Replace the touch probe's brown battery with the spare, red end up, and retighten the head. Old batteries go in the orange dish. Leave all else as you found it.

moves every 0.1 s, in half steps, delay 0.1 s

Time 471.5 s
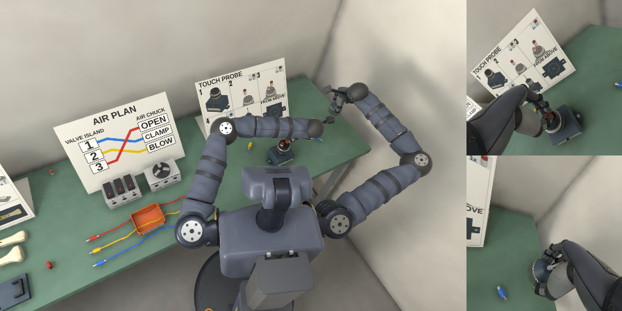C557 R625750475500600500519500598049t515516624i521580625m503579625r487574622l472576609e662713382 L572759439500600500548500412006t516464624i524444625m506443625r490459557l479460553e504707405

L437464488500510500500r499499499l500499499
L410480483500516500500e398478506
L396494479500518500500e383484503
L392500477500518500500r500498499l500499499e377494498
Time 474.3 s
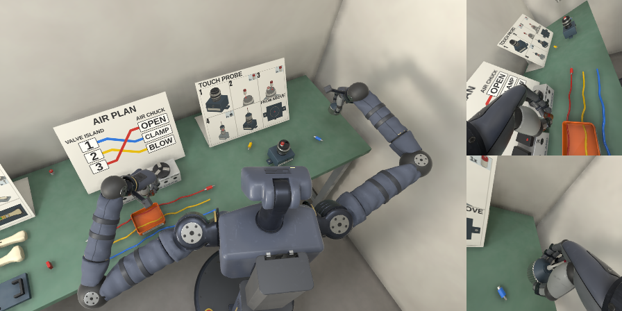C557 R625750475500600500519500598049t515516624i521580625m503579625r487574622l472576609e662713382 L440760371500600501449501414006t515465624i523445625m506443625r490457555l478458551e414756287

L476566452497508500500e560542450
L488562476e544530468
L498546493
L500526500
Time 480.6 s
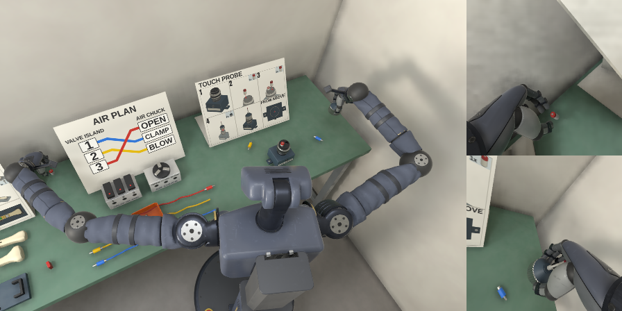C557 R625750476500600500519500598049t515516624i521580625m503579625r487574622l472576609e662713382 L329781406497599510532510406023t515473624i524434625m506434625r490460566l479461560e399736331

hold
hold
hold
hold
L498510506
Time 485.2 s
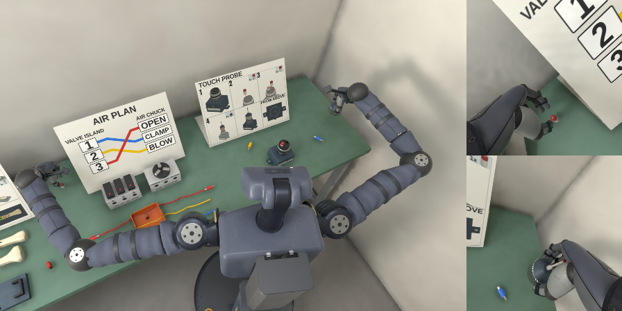C557 R625750475500600500519500598048t515516624i521580625m504579625r487574622l472576609e662713382 L343781394500600500533500406023t515472624i524434625m507434626r490460566l479461559e402744313

L501528498
L501522498
L500518497
L498514499
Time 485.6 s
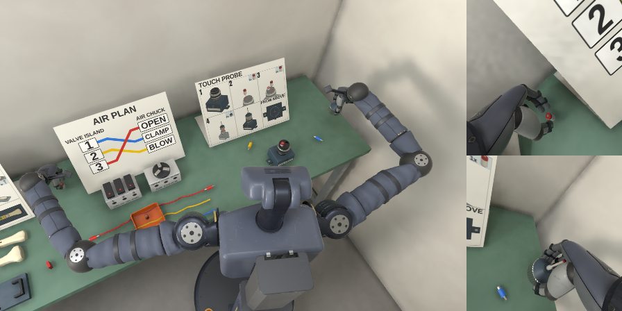C557 R625750475500600500519500598048t515516624i521580625m504579625r487574622l472576609e662713382 L344787394500600500533500406023t515472624i524434625m507434626r490460566l479461559e402745312

L500510500
hold
hold
L500498500t500496500i500504500m500505499
Lt500495500i500505500m500506499
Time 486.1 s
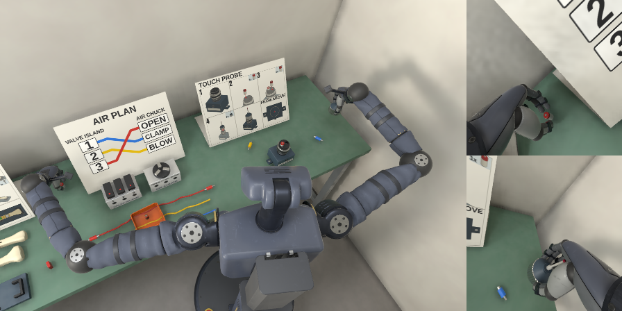C557 R625750475500600500519500598048t515516624i521580625m504579625r487574622l472576609e662713382 L343789394500600500533500406023t515472624i524434625m507434626r490460566l479461559e402745312

Li500505500m500506500
Lt500496500i500506500m500505500
Rm500492498 Lt500497500i500505500m500505500
Lt500497500i500506500m500505500
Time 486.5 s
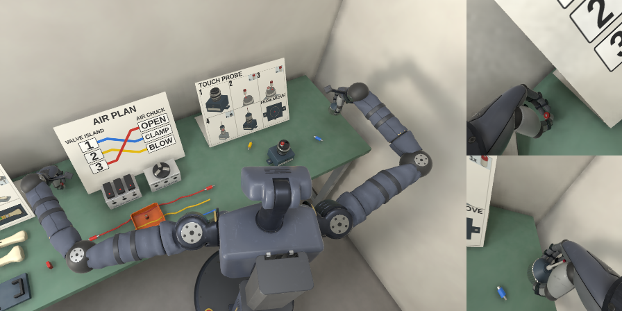C557 R625750475500600500519500598048t515516624i521580625m504579625r487574622l472576609e662713382 L343788394500600500533500406011t515467624i524440626m507441625r490460566l479461559e402745312

Lt500501500i499506500m499500500
hold
Lt500494499i499502499m500503499
Lt501488497i499502498m500506498r500500497l500500498
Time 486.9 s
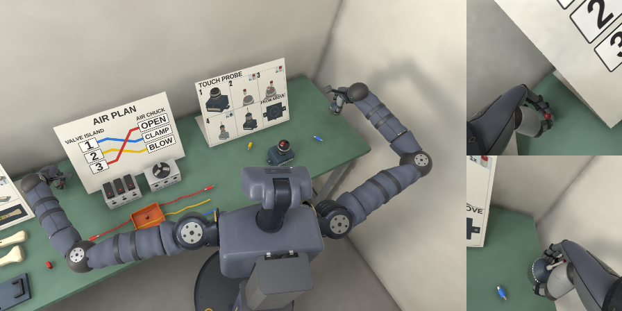C557 R625750475500600500519500598048t515516624i521580625m504579625r487574622l472576609e662713382 L343788394500600500533500406009t515468625i524446626m506442626r490460566l479461559e402745312

Lt501492498i499502498m500505498l501500497
Lt500492497i499503498m500506497r500500497
Lt500493498r500500497l501499497
Lr500500497
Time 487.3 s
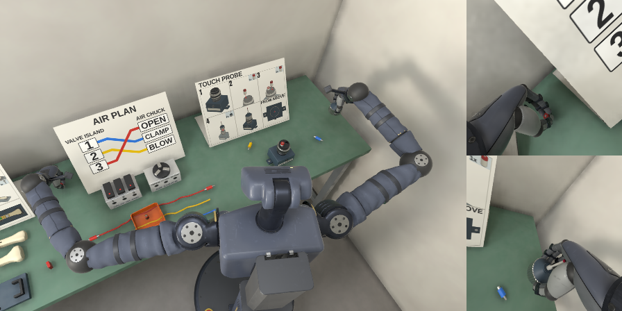C557 R625750475500600500519500598048t515516624i521580625m504579625r487574622l472576609e662713382 L343788394500600500533500406006t515466624i523446625m506443626r490460563l479461557e402745312

Lr500500497l500500498
L501498498r500500497l500500498
L504484495
L508466489
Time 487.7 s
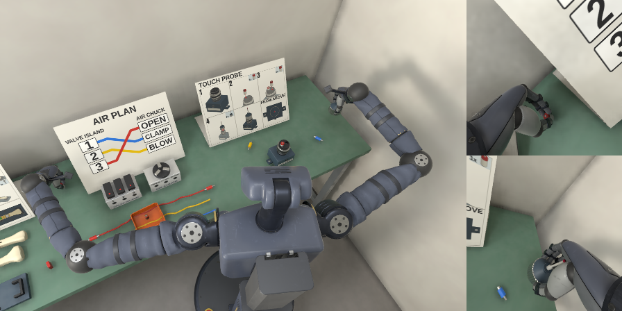C557 R625750475500600500519500598048t515516624i521580625m504579625r487574622l472576609e662713382 L344788394500600500533500406006t515466624i523446624m507443625r491460559l479461554e402745312

L521446476i500502500r499499499l500499499
L532434464
L546426459t500492498l500499499
L558424459500502500500t500490497i499503499m499506497r500499499l500499499e513522470
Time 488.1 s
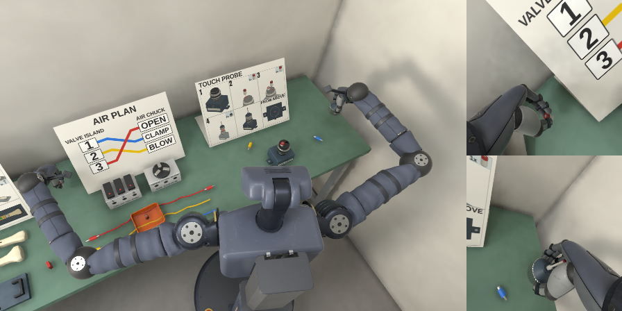C557 R625750475500600500519500598048t515516624i521580625m504579625r487574622l472576609e662713382 L348777389500600500533500406006t515466624i524446625m507443625r490459558l479460552e403747306

L572430467498506499500t500489497m499507497
L584438481498510499500r500499499l500499499
L593448489498514499500r500499499
L600456497500514497500r500498499
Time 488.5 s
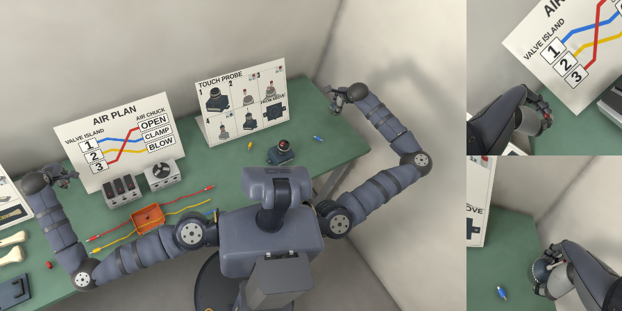C557 R625750475500600500519500598048t515516624i521580625m504579625r487574622l472576609e662713382 L363762382499600500530500404005t516465624i523446625m506443625r490459557l478458551e406750300

L603466509500512497500e502506497
L604474521498510499500e497502508
L603484532498508499500e494498511
L603492539500506497500
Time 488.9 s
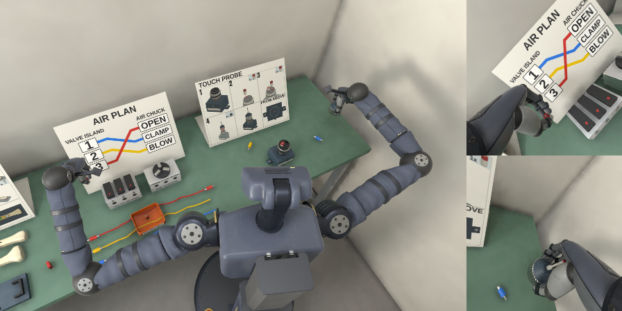C557 R625750475500600500519500598048t515516624i521580625m504579625r487574622l472576609e662713382 L386754383499600500521500402005t516465624i523446625m506443626r490457556l478458551e407752298

L602496544501506498500
L599498544
L598498546500504497500
L598498546500506497500e480478550
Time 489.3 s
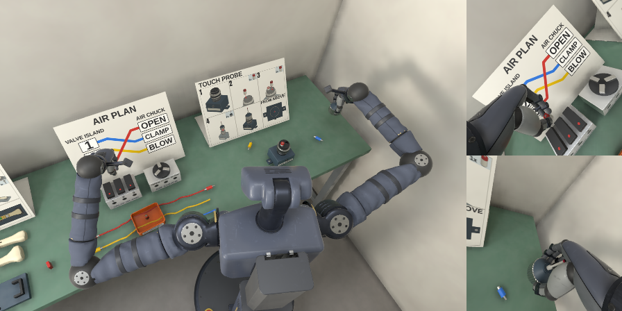C557 R625750475500600500519500598048t515516624i521580625m504579625r487574622l472576609e662713382 L408753393499600500517500402005t516465624i523446625m506443626r490457556l478458551e405748303

L599498544500506500500
L598498543500504500500t499491497i500502499
L598498543501504498500t499490497i500503499
L599498544501504498500
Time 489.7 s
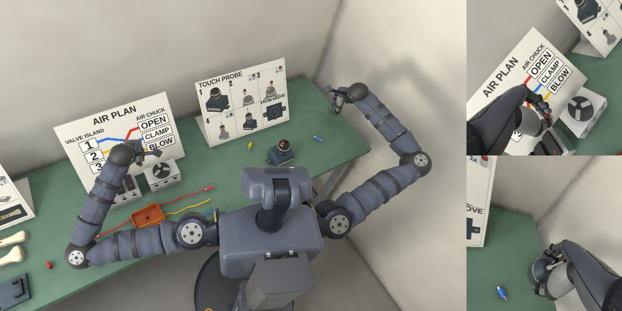C557 R625750475500600500519500598048t515516624i521580625m504579625r487574622l472576609e662713382 L430752403499600499514500401005t515465624i523446625m506443626r490457556l478458551e401741315

L600500543500506500500t499491497i499502499
L600500540
L600498537e511446598
L602498534501498498500
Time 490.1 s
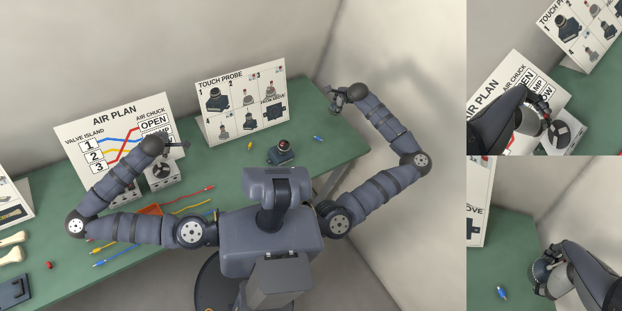C557 R625750475500600500519500598048t515516624i521580625m504579625r487574622l472576609e662713382 L452752413499600500510500401005t515465624i523446625m506443626r490457556l478458551e400731336

L603496529501494498500
L604498525501492498500t499490497m500508496
L605498523501490498500e560444610
L606498522500490500500e573444607
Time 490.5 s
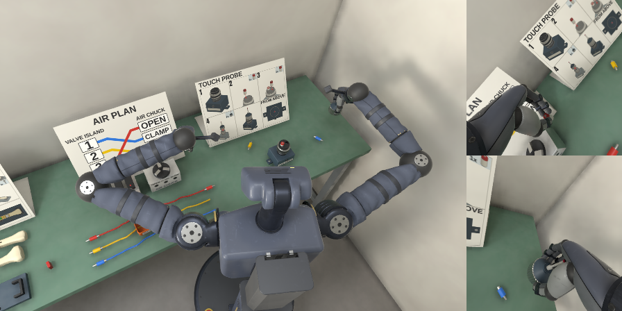C557 R625750475500600500519500598048t515516624i521580625m504579625r487574622l472576609e662713382 L476752419500600500514500401005t515465624i523446625m506443626r490457556l478458551e407718360

L607498520500492500500e585450601
L607498520501492498500e592456591
L604498521501490498500e598462583
L604498521501490498500e605468573
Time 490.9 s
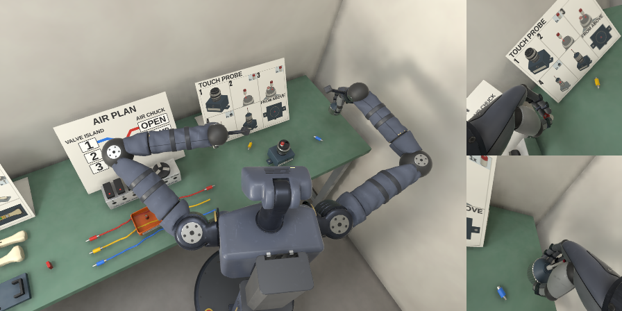C557 R625750475500600500519500598048t515516624i521580625m504579625r487574622l472576609e662713382 L499751425500600500521500402005t515465624i523446625m506443625r490457556l478458551e425707383

L606500519500490500500e609474564
L606500519500492500500e613478552
L604498521500492500500e610484543
L604496521501490498500e612488534
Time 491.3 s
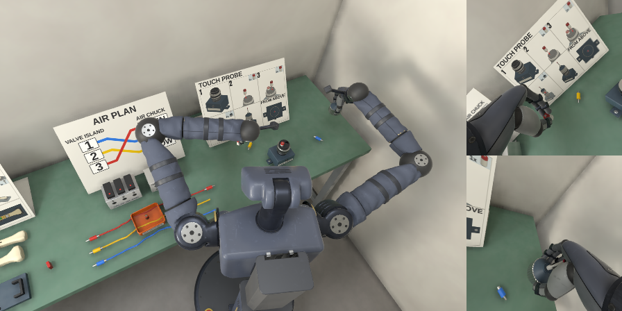C557 R625750475500600500519500598048t515516624i521580625m504579625r487574622l472576609e662713382 L523751429499600500528500404005t515465624i523446625m506443625r490457556l478458551e450701398

L606498519501490498500e611492525
L606498519501492498500e614498518
L604498521501492498500e613502509
L604500521501490498500e613506502
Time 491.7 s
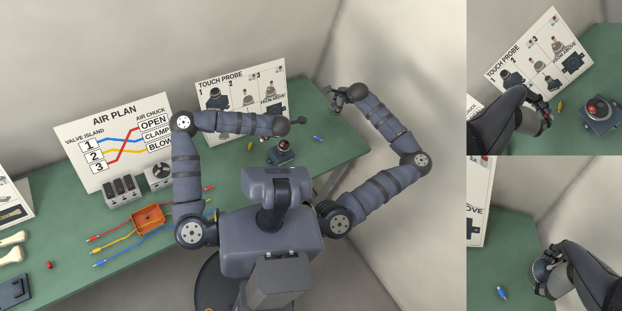C557 R625750475500600500519500598048t515516624i521580625m504579625r487574622l472576609e662713382 L547751434500600500536500407005t515465624i523446625m506443625r490457556l478458551e475699404

L596500519501492498500
L581504515501494498500
L553522509501496498500
Rt502523495i500486499m500493499 L526538505
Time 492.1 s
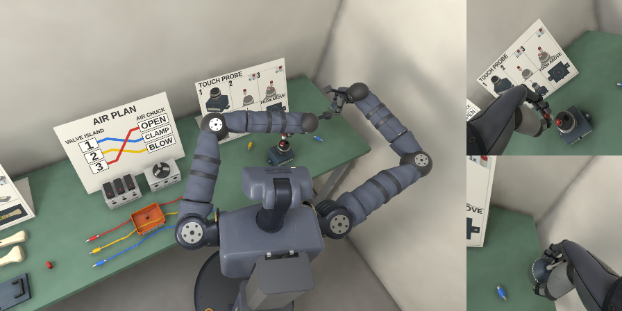C557 R625750475500600500519500598048t515516624i521580625m504579625r487574622l472576609e662713382 L568751438500600500542500409005t515465624i523446625m506443625r490457556l478458551e499701403

L508540503
L499532502
L498518499
Lm499509496
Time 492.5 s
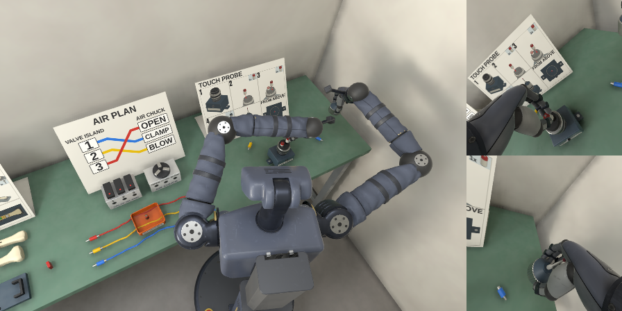C557 R625750476500600500519500598048t515517624i522581626m503579625r487574622l472576609e662713382 L572759439500600500542500409005t515465624i523446625m506443625r490457556l478458551e502706405

L500500500500498500500
hold
hold
L498502499
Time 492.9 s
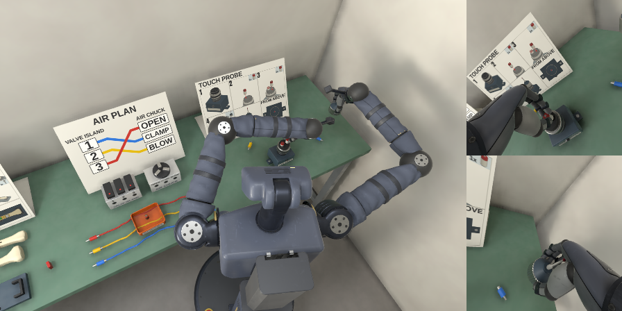C557 R625750475500600500519500598048t515517624i522581626m503580625r487574622l472576609e662713382 L572760439500600500543500410005t515465624i523446625m505443625r490457556l478458551e503706405

L499504502
L499504502
L500506500
L500508500
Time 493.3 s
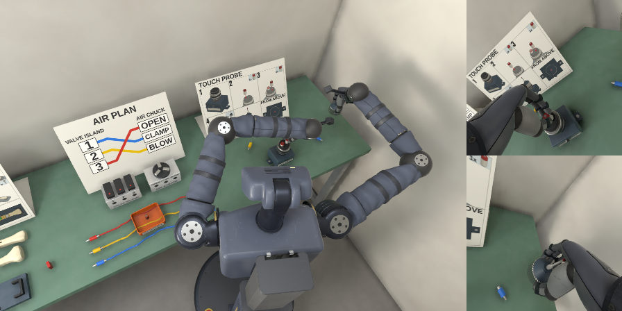C557 R625750475500600500519500598048t515517624i522581626m503580625r487574622l472576609e662713382 L572761439500600500543500410005t515465624i523446625m505443625r490457556l478458551e503707405

L500508500t498489496
L500508497e504496498
L500510497
L500508500
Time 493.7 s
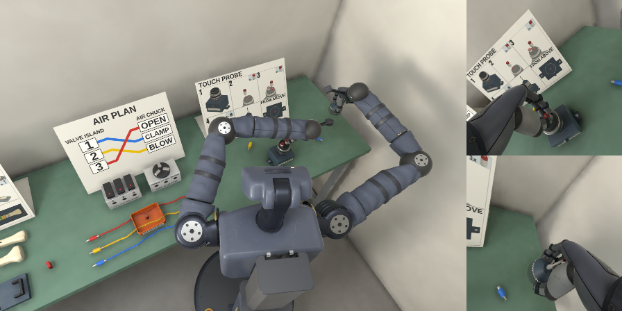C557 R625750475500600500519500598048t515517624i522581626m503580625r487574622l472576609e662713382 L572763439500600500543500410005t515465624i523446625m505443625r490457556l478458551e503707405

L500506500
L500504500
Le499512504
hold
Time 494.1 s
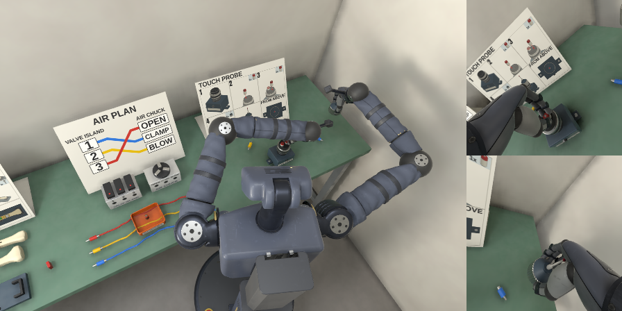C557 R625750475500600500519500598048t515517624i522581626m503580625r487574622l472576609e662713382 L572765439500600500543500410005t515465624i523446625m505443625r490457556l478458551e503708405

hold
hold
hold
Lt499495499i500501500m500505498
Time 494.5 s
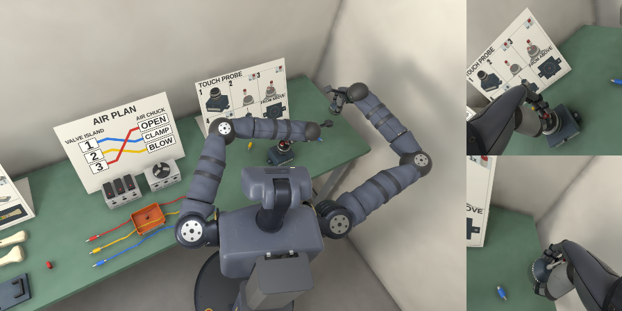C557 R625750475500600500519500598048t515517624i522581626m503580625r487574622l472576609e662713382 L572765439500600500543500410005t515465624i523446625m505443625r490457556l478458551e503709406

Lt500501500i500501500m500501500
Lt500501500i500498500m500498500
Lt500502500i500497500m500497500
Lt500503500i500495500m500496500
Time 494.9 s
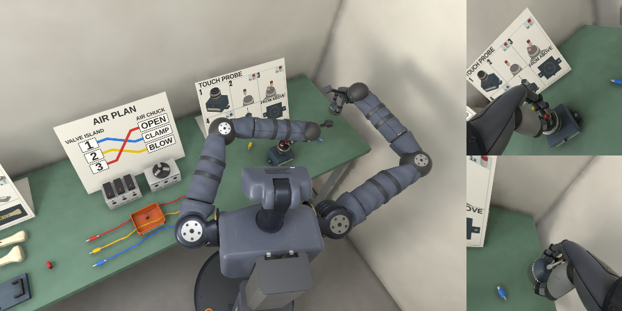C557 R625750475500600500519500598048t515517624i522581626m503580625r487574622l472576609e662713382 L572764439500600500543500410008t515467624i523446625m505442626r490457556l478458551e503709406

Lt500506500i500491500m500493500r500501502l500501501
Lt500504500i500492500r500504504l501502505
Rt502522496i498485498 Li500494501m501496500r500501505l500501503
Lr500501503l501502503
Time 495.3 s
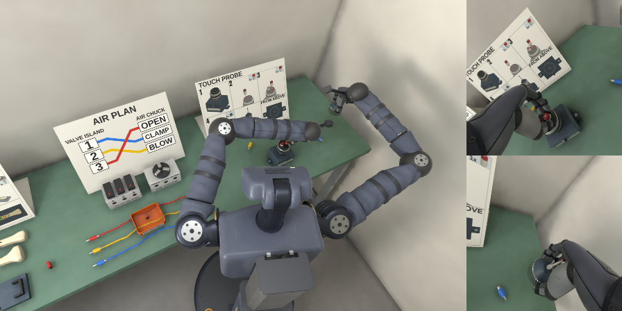C557 R625750475500600500519500598048t515517624i522581626m503580625r487574622l472576609e662713382 L572765439500600500543500410020t515472624i523437625m505435626r490459558l478459553e503709406

Lr500500502l501502503
L498492499r500500502
L498480499r500500502l500500502
L498464499r500500502l500500502
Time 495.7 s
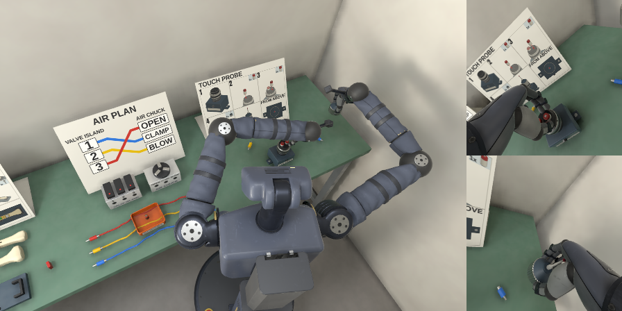C557 R625750475500600500519500598049t515517624i521581626m503579625r487574622l472576609e662713382 L572764439500600500543500410023t515472624i523435626m506434626r490459562l479462557e503709405

L498452499r500500502
L480450500500502500500r500500502l500500501
L446456499500508500500r500500502l500499501
R491498496500496500500 L415470497500510500500
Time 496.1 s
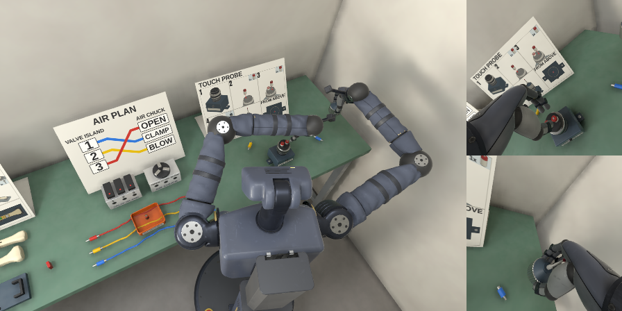C557 R626750475500600500519500598049t515517624i521581626m503579625r487574622l472576609e662713382 L571755439500600500542500409023t515472624i523435626m506434626r490459565l479462559e501705404

R477498488500490500500 L401484496500512500500e394484505
R462498474500482500500 L396492495499512502500e388490499
R450498463500472500500 L396494495499512502500e386498492
R440498457500466500500 L396496495500512500500e386504485
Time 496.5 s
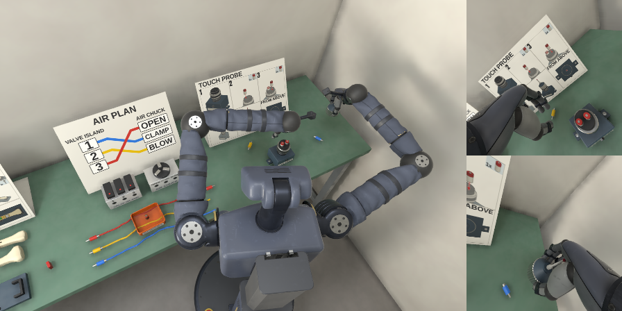C557 R621750473500600500511500599049t515517624i521581626m503579625r487574622l472576609e663713381 L550750439500600500534500406023t515472624i523435626m506434626r490459566l479461560e478701405

R434498455500464500500 L395496497500512500500e388508476
R432500454500464500500t501522496i500485498 L395496497499514502500e391512469
R432500454499464502500 L396494495499514502500e393516463
R435500454499464502500 L396494495500512500500e395520454
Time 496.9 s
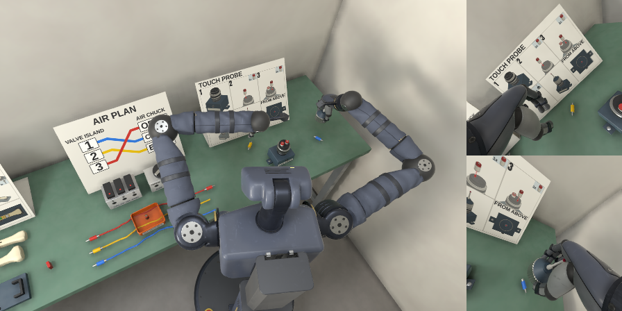C557 R607750463500600500484500599049t515517624i521581626m503579625r487574622l472576609e664715379 L527749438500600500524500403023t515472624i523435626m506434626r490459566l479461560e452703400

R435500454500464500500 L396494495500512500500e398524446
R432500454500464500500 L398494496499512502500e407526441
R432498454499464502500 L402496497499512502500e417528438
R434498455499464502500 L420496497500510500500e435526444
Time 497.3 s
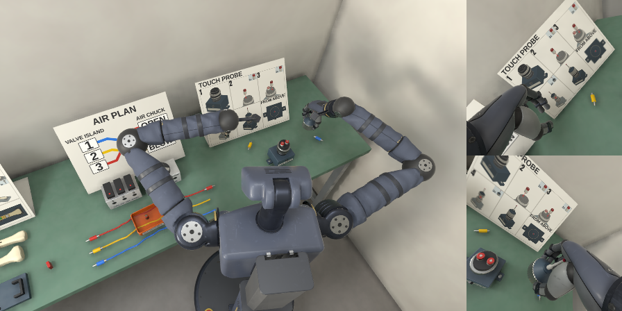C557 R592750452500600500457500590049t515517624i521581626m503579625r487574622l472576609e664714380 L504748437500600500515500401023t515472624i523435626m506434626r490459566l479461560e430708388

R434500455500464500500e488484513 L442496497500506500500
R438500456500466500500 L467498498
R441500459499466502500 L488500499500502500500
R454510468499474502500 L497500500
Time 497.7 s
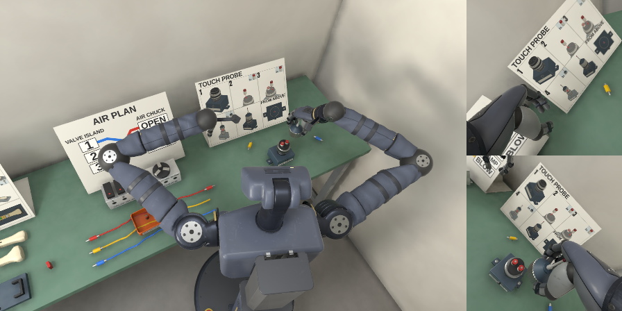C557 R577750442500600500434500575049t515517624i521581626m503579625r487574622l472576609e661711383 L490748436500600500510500400023t515472624i523435626m506434626r490459566l479461560e419712378

R472520481500484500500
R486526489500492500500
R495528496
R500522500
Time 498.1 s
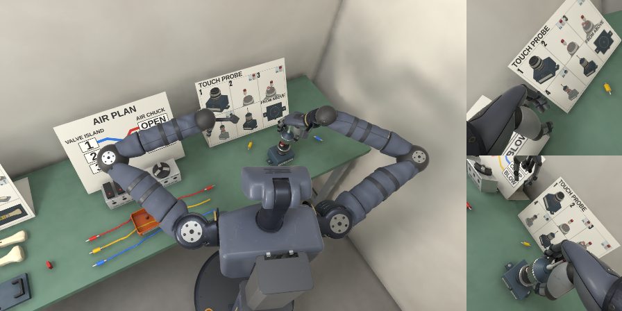C557 R570754437500600500424500565049t515517624i521581626m503579625r487574622l472576609e659711386 L489748436500600500509500400023t515472624i523435626m506434626r490459566l479461560e418713378

R500510500499500502500
R500502500
hold
hold
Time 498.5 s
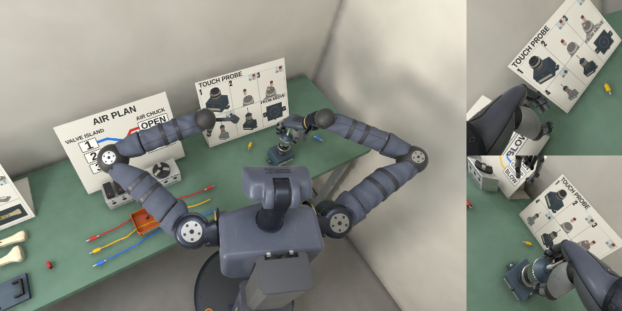C557 R569757437500600500424500565049t515517624i521581626m503579625r487574622l472576609e660713386 L489748436500600500509500400023t515472624i523435626m506434626r490459566l479461560e418713378

hold
hold
Rt500522496m501492499
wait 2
R500502500
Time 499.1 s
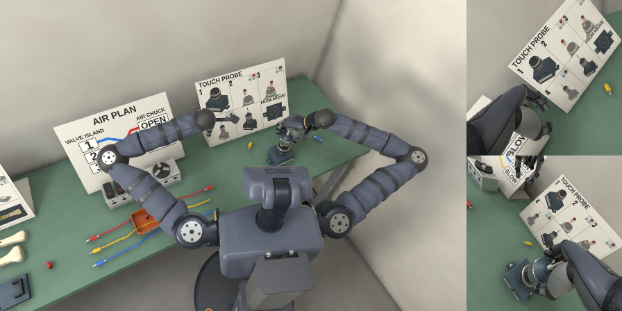C557 R569757437500600500424500565049t513517624i521580626m504580626r487574622l472576609e660713386 L490748436500600500509500400023t515472624i523435626m506434626r490459566l479461560e418713378

R498506499
R498508499
R500510500t503522496
R500510500
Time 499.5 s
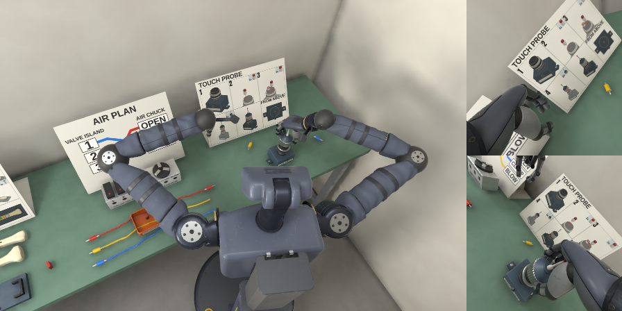C557 R569759437500600500424500565049t513517624i521580626m504580626r487574622l472576609e660713386 L490748436500600500509500400023t515472624i523435626m506434626r490459566l479461560e418713378

R500510500e498496499
R500510500
R498510499
R500510500
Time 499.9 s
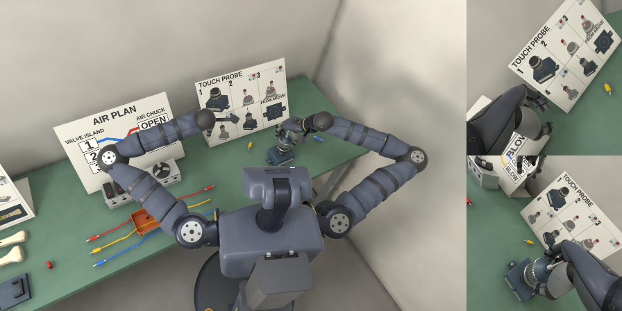C557 R569762437500600500424500565049t514516624i521580626m504580626r487574622l472576609e660713386 L489748436500600500509500400023t515472624i523435626m506434626r490459566l479461560e418713378

R500510500
R501510498
R501508498
R500498500
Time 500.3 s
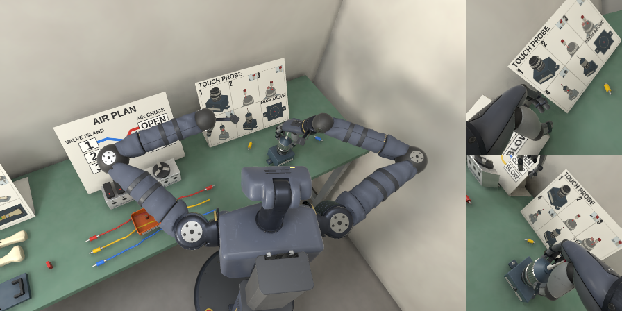C557 R569764437499600500424500565049t514516624i521580626m504580626r487574622l472576609e660714386 L490747436500600500509500400023t515472624i523435626m506434626r490459566l479461560e418713378

R500498500
hold
hold
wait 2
R500500500501510498500
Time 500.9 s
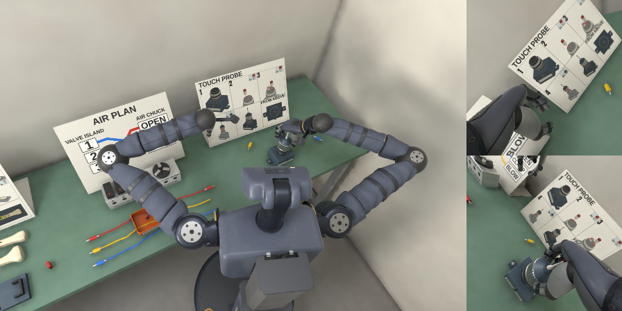C557 R569763437500600500424500565049t514516625i521580626m504579626r487574622l472576609e660714386 L490748436500600500509500400023t515472624i523435626m506434626r490459566l479461560e418713378

R500500500501524498500
R500500500498548499500
R500500500498572499500
R500500500500588497500t503522495m500492498e461468536
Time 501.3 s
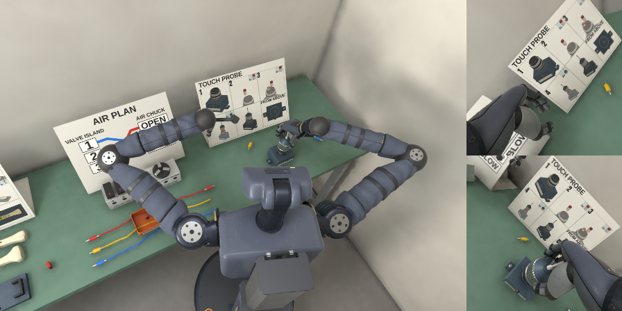C557 R569763437500600499445501583049t514516625i521580626m504579626r487574622l472576609e659712387 L490748436500600500509500400023t515472624i523435626m506434626r490459566l479461560e418713378

R498500499500598500500
R498500499500602500500
R500500500500604500500e406442552
R498500499498606499500e398442546
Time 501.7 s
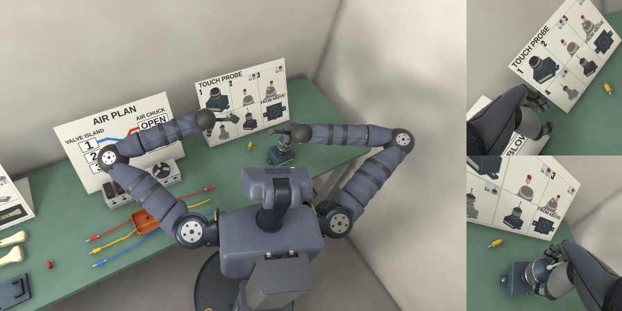C557 R569764437500600500516500599048t516516624i521580626m504579625r487574622l472576609e647703396 L490748436500600500509500400023t515472624i523435626m506434626r490459566l479461560e418713378

R500500500498606499500e398452539
R500500500498604499500
R500500500500604500500e415478527
R500500500500604500500e426482519
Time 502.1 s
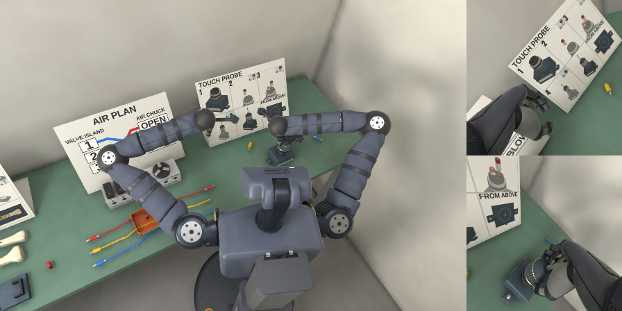C557 R569764438500600499582500557048t516516624i521580626m504579625r487574622l472576609e625693405 L489748436500600500509500400023t515472624i523435626m506434626r490459566l479461560e419713378

R500500500500604500500e433480510
R502500501500604500500e445486507
R502500501500604500500
R502500501499602502500
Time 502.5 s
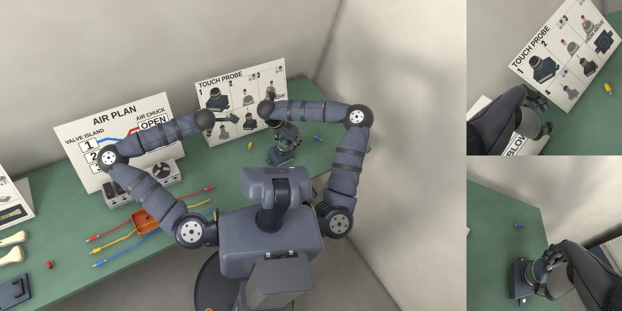C557 R569764438500600500598500479048t516516624i521580626m504579625r487574622l472576609e610689408 L489748436500600500509500400023t515472624i523435626m506434626r490459566l479461560e419713378

R503500500499602502500
R501500498500584500500
R501500498500552500500
R501500498502524501500t500511498i500493499m500496499
